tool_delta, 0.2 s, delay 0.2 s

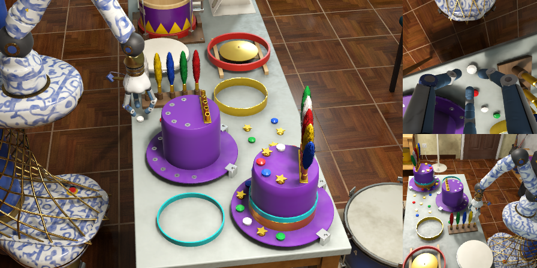R -236 1205 1597, -1 100 0, 67 0 74, 36, tips 0 -26 147, 23 13 146, -23 13 146. Base. Camera 1260, -1 64 77, 100 2 0

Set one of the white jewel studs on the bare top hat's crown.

R500500506500500500501i500501500m500501500
